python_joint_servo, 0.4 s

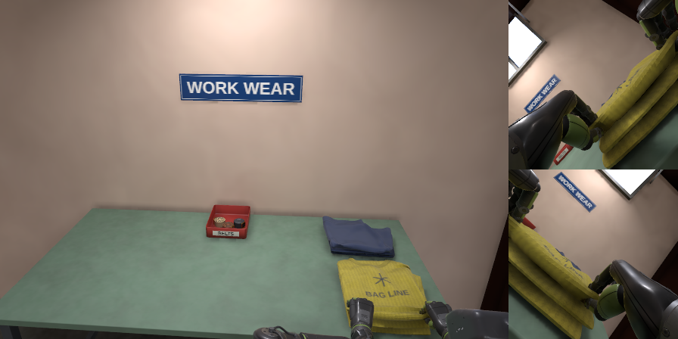R joints 28 32 -44 115 -27 -50 56, 576 -117 68, 78 2 -62, 61 18 77, 3, tips 14 30 124, 22 47 125, 4 48 126, -13 48 122, -27 49 109. L joints 73 41 -101 114 -24 -70 92, 576 100 69, 79 1 -62, -60 25 -76, 3, tips 18 -31 124, 21 -49 125, 4 -47 126, -13 -47 122, -27 -49 109. Torso joints 329. Base. Camera -446 408 994, 93 5 -37, 6 -100 0
right.servo_j([0.488, 0.550, -0.774, 2.005, -0.465, -0.872, 0.977])
right.gripper.move(0.003)
right.move_thumb(0.014, 0.030, 0.124)
right.move_index(0.022, 0.047, 0.125)
right.move_middle(0.004, 0.048, 0.126)
right.move_ring(-0.013, 0.048, 0.122)
right.move_little(-0.027, 0.049, 0.109)
left.servo_j([1.277, 0.708, -1.755, 1.998, -0.423, -1.216, 1.608])
left.gripper.move(0.003)
left.move_thumb(0.018, -0.031, 0.124)
left.move_index(0.021, -0.049, 0.125)
left.move_middle(0.004, -0.047, 0.126)
left.move_ring(-0.013, -0.047, 0.122)
left.move_little(-0.027, -0.049, 0.109)
torso.move(0.329)
base.move(0.000, 0.000, 0.000)

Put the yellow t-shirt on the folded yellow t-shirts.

right.servo_j([0.481, 0.546, -0.772, 1.996, -0.482, -0.862, 0.985])
right.gripper.move(0.000)
right.move_thumb(0.019, 0.060, 0.112)
right.move_index(0.018, 0.030, 0.117)
right.move_middle(0.005, 0.039, 0.120)
right.move_ring(-0.013, 0.047, 0.121)
left.servo_j([1.267, 0.699, -1.758, 1.981, -0.446, -1.216, 1.614])
left.gripper.move(0.000)
left.move_thumb(0.018, -0.061, 0.112)
left.move_index(0.019, -0.030, 0.117)
left.move_middle(0.005, -0.038, 0.120)
left.move_little(-0.027, -0.048, 0.109)
